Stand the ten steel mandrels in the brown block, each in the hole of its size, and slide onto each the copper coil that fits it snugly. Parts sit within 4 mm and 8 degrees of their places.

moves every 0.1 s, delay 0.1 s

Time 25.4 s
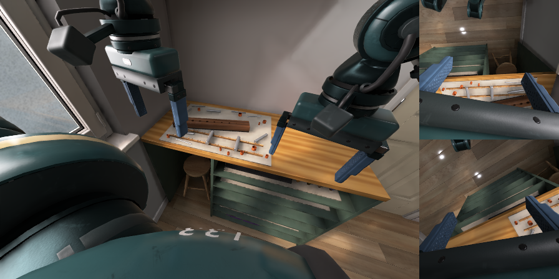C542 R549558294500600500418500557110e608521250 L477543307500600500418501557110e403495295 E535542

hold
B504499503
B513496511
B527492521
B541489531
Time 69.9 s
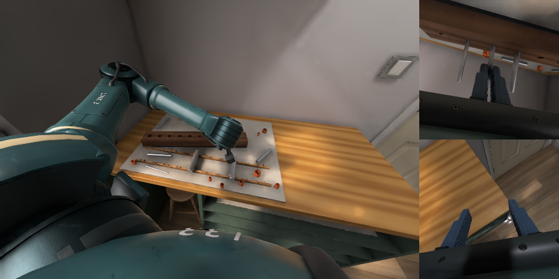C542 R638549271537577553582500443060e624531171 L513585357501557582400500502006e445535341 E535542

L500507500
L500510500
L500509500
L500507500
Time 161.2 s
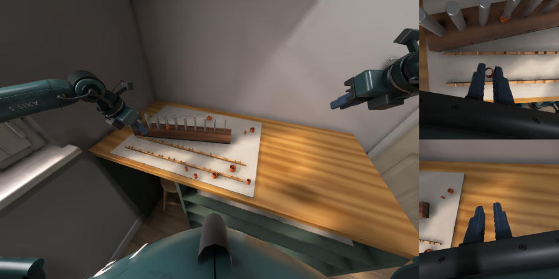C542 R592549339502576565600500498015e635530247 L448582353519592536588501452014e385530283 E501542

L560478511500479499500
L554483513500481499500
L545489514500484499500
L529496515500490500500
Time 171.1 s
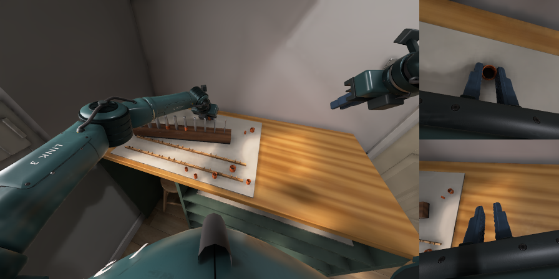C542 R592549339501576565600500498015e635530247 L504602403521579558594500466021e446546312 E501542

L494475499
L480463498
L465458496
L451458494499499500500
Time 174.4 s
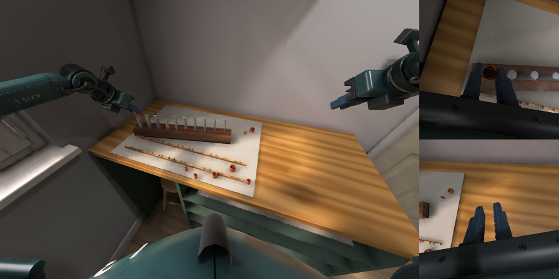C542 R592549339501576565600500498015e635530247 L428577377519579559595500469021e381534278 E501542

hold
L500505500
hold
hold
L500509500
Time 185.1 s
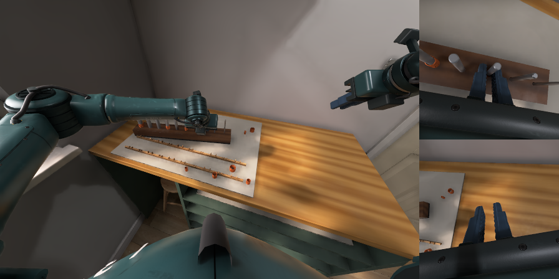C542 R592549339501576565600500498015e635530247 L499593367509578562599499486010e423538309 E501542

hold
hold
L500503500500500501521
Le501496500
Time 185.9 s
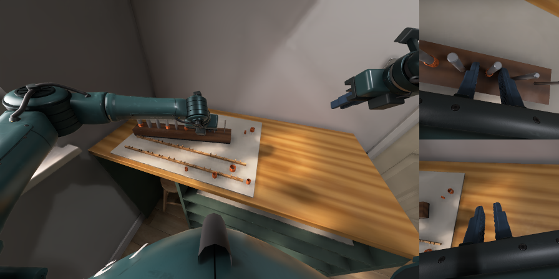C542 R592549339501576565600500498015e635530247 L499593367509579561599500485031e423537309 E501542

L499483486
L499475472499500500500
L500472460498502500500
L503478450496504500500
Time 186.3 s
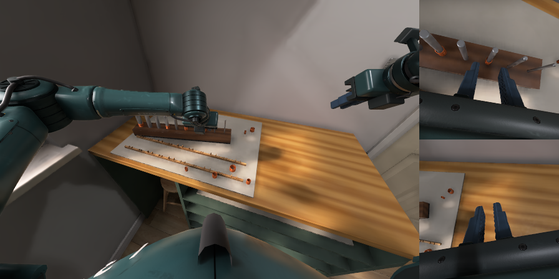C542 R592549339501576565600500498015e635530247 L498584356509579560599500484031e419532308 E501542

L506489442495505501500e493487496
L508499437494506501500e499490498
L510506436494507501500
L510508438493507502500
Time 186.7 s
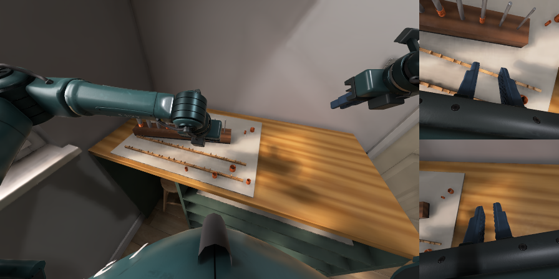C542 R592549339501576565600500498015e635530247 L500582335513583554597500477031e418528306 E501542

L510509441493507502500
L510511451495506502500
L509514463496505501500
L506516480497503501500e512504504
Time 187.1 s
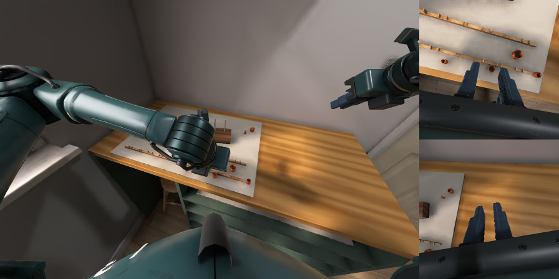C542 R592549339501576565600500498015e635530247 L504587311515587546595500468031e424529309 E501542

L504516493498502500500
L503510499499501500500
L501504500
hold
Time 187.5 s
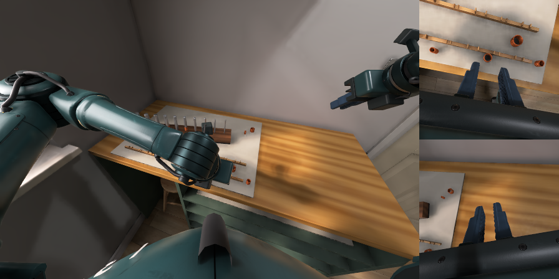C542 R592549339502576565600500498015e635530247 L505591309516588544594500466031e426531309 E501542

hold
L500506503
L501512506
L502517508
L502517508
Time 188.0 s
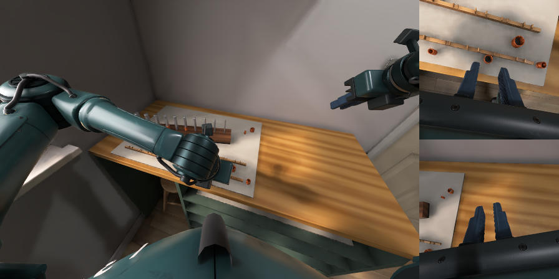C542 R592549339502576565600500498015e635530247 L506594311516588544594500466031e426534310 E501542

L502517508
L502515507
L501510505
L501506502
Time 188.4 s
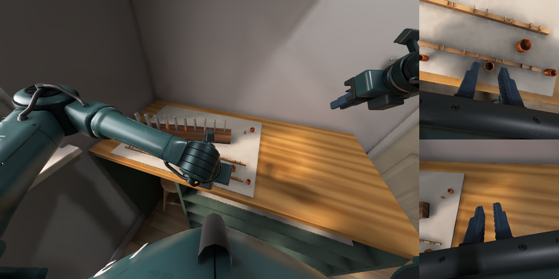C542 R592549339502576565600500498015e635530247 L506600314516588544594500466031e426537310 E501542

L500503501
hold
hold
hold
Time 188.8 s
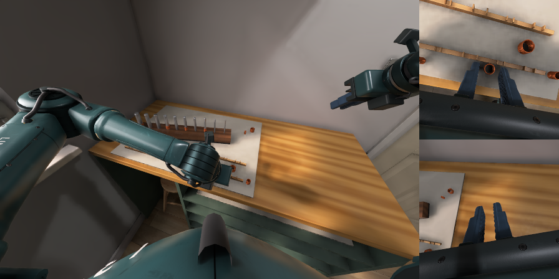C542 R592549339502576565600500498015e635530247 L507602314516588544594500466031e426538310 E501542

L500500500500500500469
hold
hold
hold
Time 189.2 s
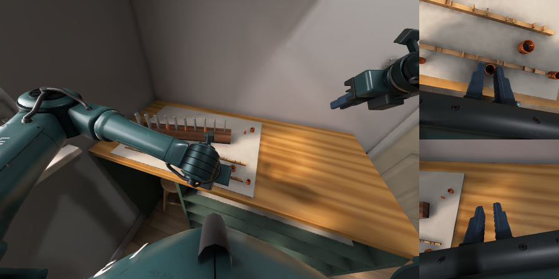C542 R592549339501576565600500498015e635530247 L507602314516588544594500466015e426538310 E501542

hold
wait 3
L499489501
L496477504
L485469516500498500500
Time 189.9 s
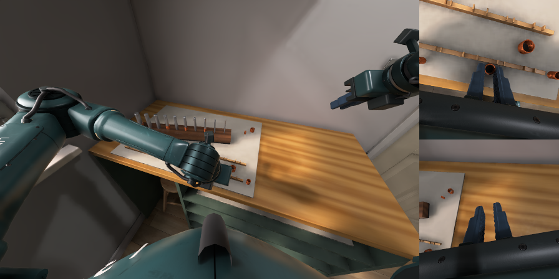C542 R592549339501576565600500498015e635530247 L506599315516588544594500466015e425536310 E501542

L473468528500496500500e468478487
L463469539500494500500
L459473542500494500500
L455476546500494500500
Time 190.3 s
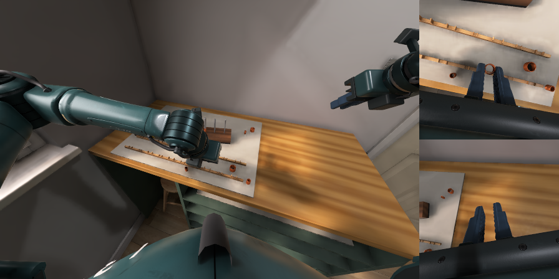C542 R592549339501576565600500498015e635530247 L497588325514588545596500471015e414530305 E501542

L455478545500494500500
L456478545500494500500
L458479544500494501500
L464483542500494501500
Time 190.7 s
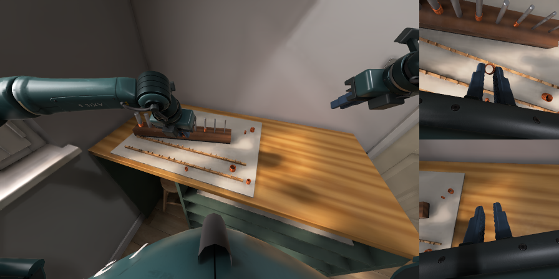C542 R592549339501576565600500498015e635530247 L477577346510588546598499480015e399528296 E501542

L472489538501495500500e495498496
L484498529e500499500
L492503521
L498504511
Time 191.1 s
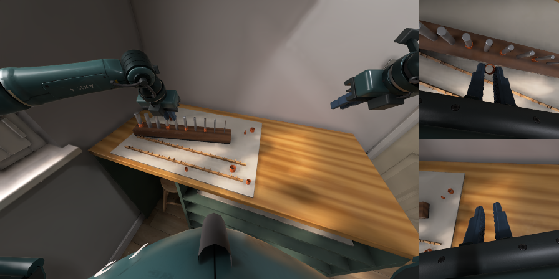C542 R592549339502576565600500498015e635530247 L467573359507588546599500485015e398528295 E501542

hold
hold
hold
hold
L501500507
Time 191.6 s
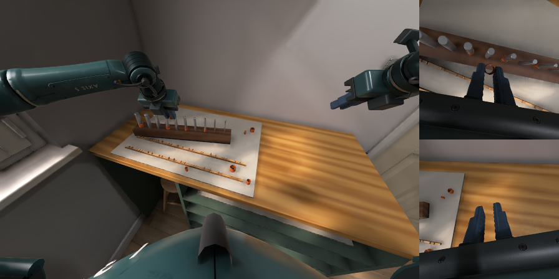C542 R592549339501576565600500498015e635530247 L467574362507588547599500485015e398528296 E501542

L502499514
L502500517
L501501515500499500500
L501502511
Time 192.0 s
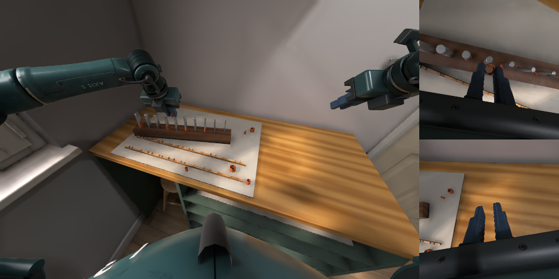C542 R592549339502576565600500498015e635530247 L467574366507588547599500485015e401528298 E501542

L501503507
L501504503
L500505501
L500505500
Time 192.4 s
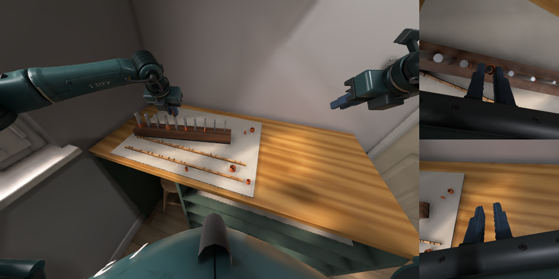C542 R592549339502576565600500498015e635530247 L468575370507588547599500486015e403529299 E501542

L500506500
L500508500
L499509500
L499507500
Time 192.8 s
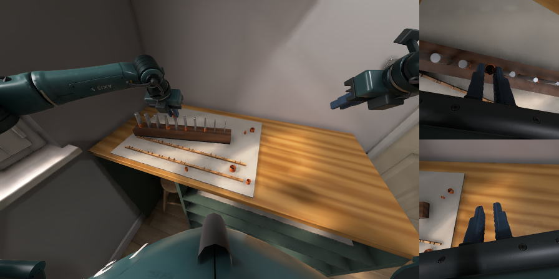C542 R592549339501576565600500498015e635530247 L468578370507588547599500486015e403531299 E501542

L500505500
hold
hold
L500508500
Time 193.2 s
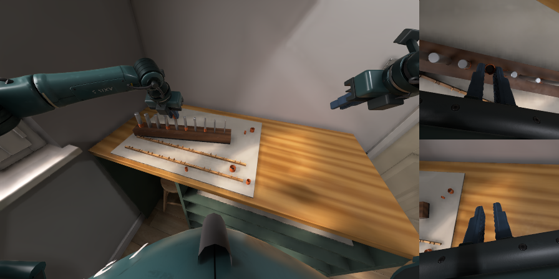C542 R592549339501576565600500498015e635530247 L468579370507588547599500486015e403531299 E501542

L500514500
L500521500
L500524500
L500527500
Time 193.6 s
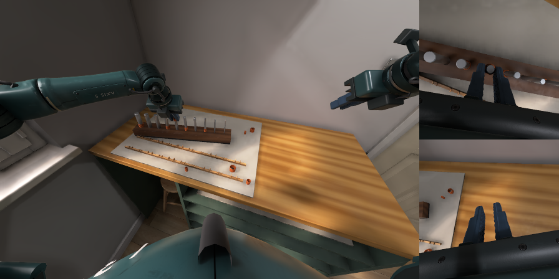C542 R592549339501576565600500498015e635530247 L468583370507588547599500486015e403533300 E501542

L500528500
L500524500
L500519500
L500513500
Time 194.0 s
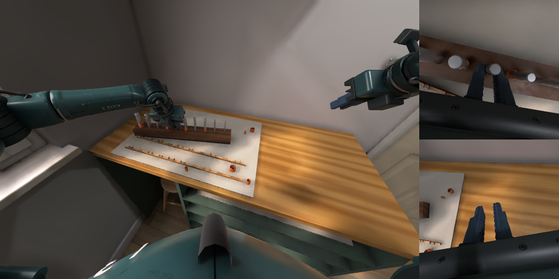C542 R592549339501576565600500498015e635530247 L468593370507588547599500486015e403538300 E501542

hold
L500506500
L500504500e502496501
L500503500e502495501
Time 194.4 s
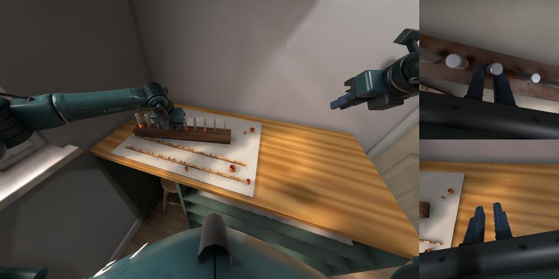C542 R592549339501576565600500498015e635530247 L468593370507588547599500486015e403537300 E501542

Le500499500
hold
hold
L500503500499500501520
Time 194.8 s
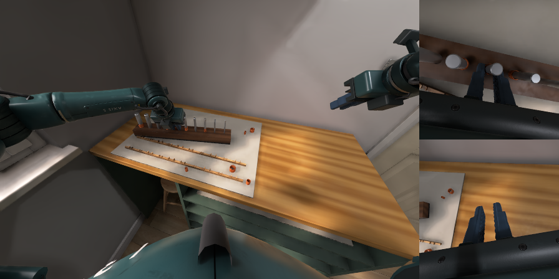C542 R592550339501576565600500498015e635531247 L468594370507588547599500486015e403537300 E501542

hold
hold
hold
L500498499
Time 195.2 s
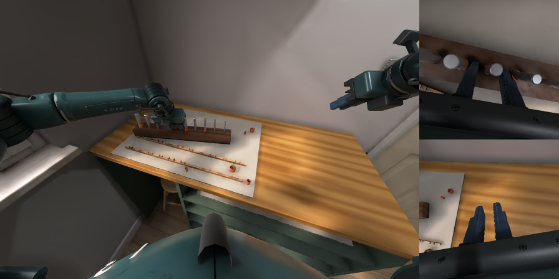C542 R592550339501576565600500498015e635530247 L468594370506588546599500486035e403537300 E501542

L500490494
L501480488500501499500
L507472477501503499500
L514469467502505500500
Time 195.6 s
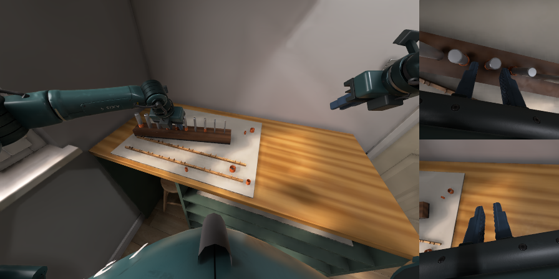C542 R592550339501576565600500498015e635530247 L468589366507588547599500485035e401534298 E501542

L526477459503507500500
L537489454503510499500
L545500453504512499500e512496507
L548505453504512499500e517496511
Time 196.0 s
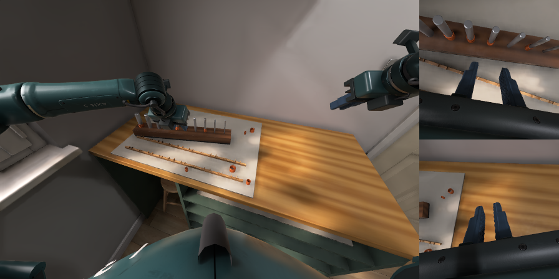C542 R592550339501576565600500498015e635530247 L477581351512586549597500476035e400531297 E501542

L550508453504513498500
L549508454504513498500
L548509455504512498500
L547509456504512498500
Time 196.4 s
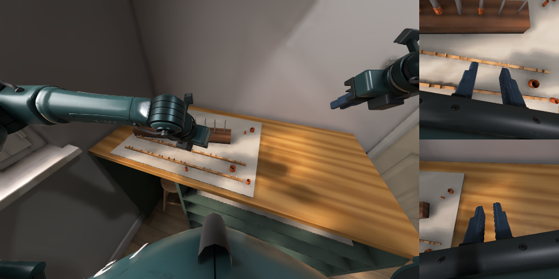C542 R592549339502576565600500498015e635530247 L497584332523583551591500459035e409531303 E501542

L543511463503511498500e539506515
L536513473502509498500e535507511
L526515486501506499500e524508508
L516514497501503499500
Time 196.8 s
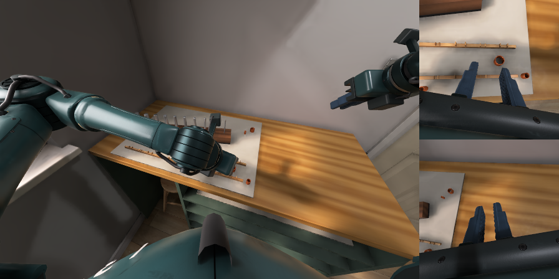C542 R592549339502576565600500498015e635530247 L516589315534579551583500444035e427534310 E501542

L507508502
hold
L500500500
hold
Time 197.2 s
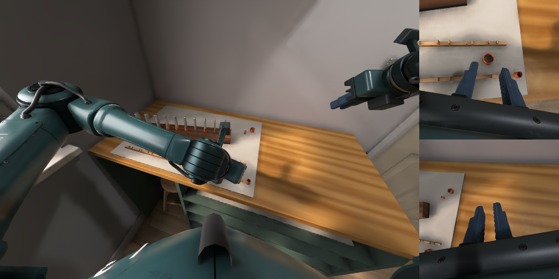C542 R592549339502576565600500498015e635530247 L519592315535579551582500443035e429536311 E501542

L500501501
L502505504
L504510507
L506514509
L506516510
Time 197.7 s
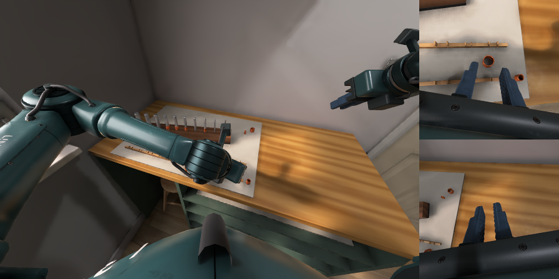C542 R592549339502576565600500498015e635530247 L520594317535579551582500443035e429537311 E501542

L506515509
L506513508
L504509506
L502507503
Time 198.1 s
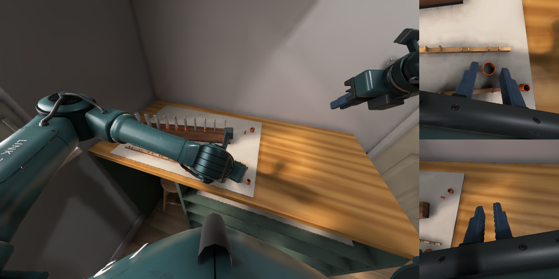C542 R592549339502576565600500498015e635530247 L523601321535579551582500443035e431542311 E501542

hold
L500501500
hold
hold
L500500500500500500465
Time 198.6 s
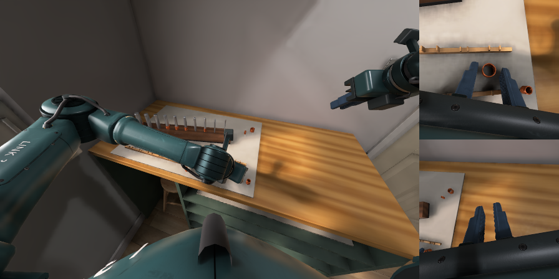C542 R592549339501576565600500498015e635530247 L523602322535579551582500443035e432543311 E501542

hold
hold
hold
hold
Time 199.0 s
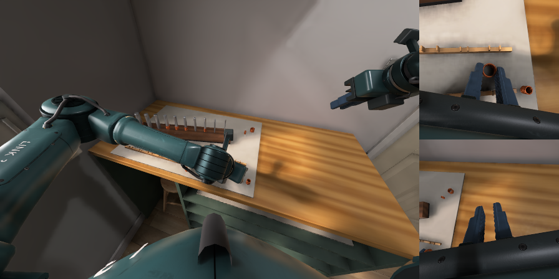C542 R592549339501576565600500498015e635530247 L523602322535579551582500443020e432543311 E501542

hold
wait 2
L497489501
L492478504500499500500e492482498
L476472512500496500500
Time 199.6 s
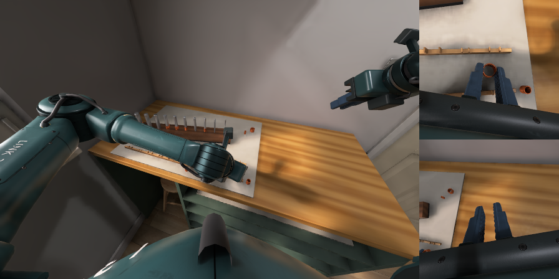C542 R592549339501576565600500498015e635530247 L521597322535579551583500444019e430539311 E501542

L459472519500494500500
L446476524500492500500
L440480526500490500500e445486476
L438483528500490501500
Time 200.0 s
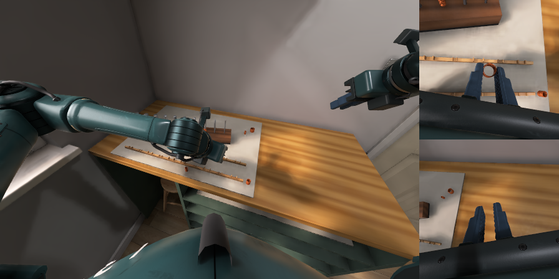C542 R592549339501576565600500498015e635530247 L504588330530579554587500451019e416534307 E501542

L437484528500490501500
L436485529500490500500
L436485528500489500500e461496466
L437484528500489500500e467496467
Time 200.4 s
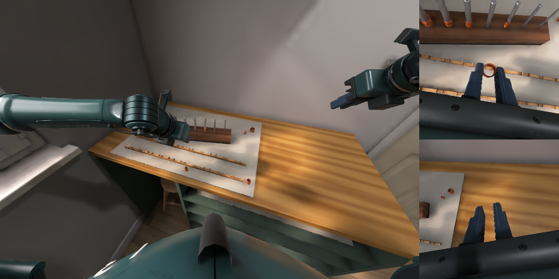C542 R592549339501576565600500498015e635530247 L478581342522579557593500464019e395532294 E501542

L437484528500490501500e472499469
L437485529500490500500e478500472
L440487528500490500500
L446490528500491500500
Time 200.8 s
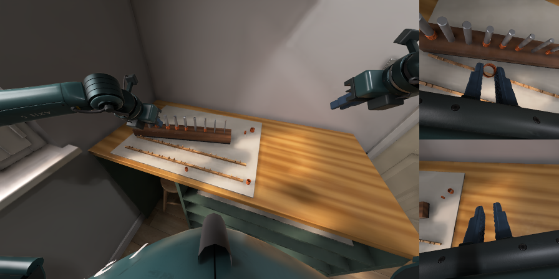C542 R592549339501576565600500498015e635530247 L449574356512579560598500480019e381531278 E501542

L457494526500493501500
L472500524500495501500
L486503518
L495503510501499500500
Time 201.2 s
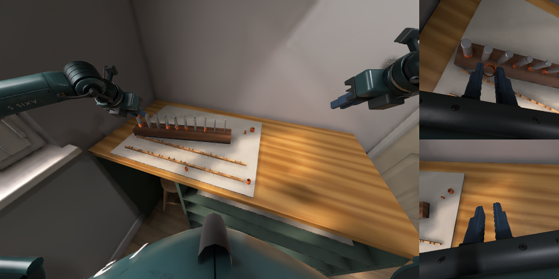C542 R592549339501576565600500498015e635530247 L436573365508579561599500487019e380532277 E501542

L498501504
hold
hold
L502500507
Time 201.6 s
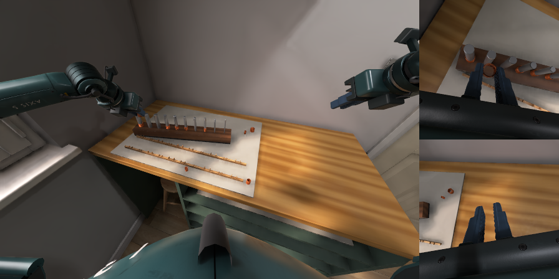C542 R592549339501576565600500498015e635530247 L436573366507579561599500488019e380532277 E501542

L503500514
L503501517
L502501516
L502502512
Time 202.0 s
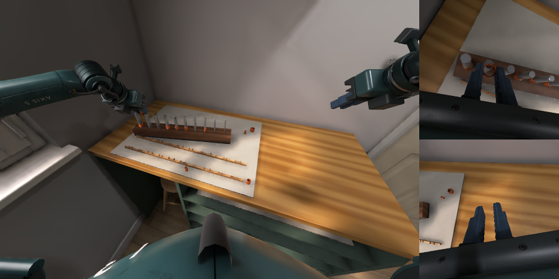C542 R592549339502576565600500498015e635530247 L437574373507579561599500488019e383532281 E501542

L502502508
L500503504e502497502
L500504502
L500505500
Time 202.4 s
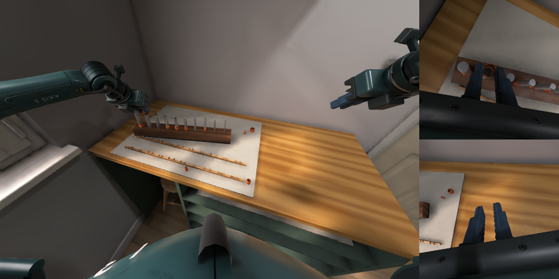C542 R592549339502576565600500498015e635530247 L437575375507579561599500488019e385532283 E501542

L500507499
L500508500
L500509500
L500508500
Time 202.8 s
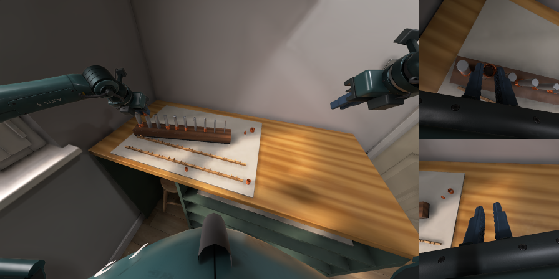C542 R592549339501576565600500498015e635530247 L437578375507578562599500488019e384533283 E501542

hold
hold
hold
L500509500
L500515500
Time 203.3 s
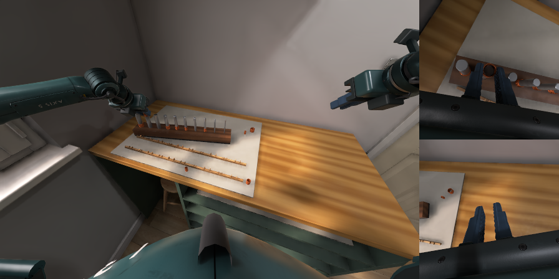C542 R592549339501576565600500498015e635530247 L437579375508578562599500488019e384533283 E501542

L500523500
L500527500
L499530500
L499530500
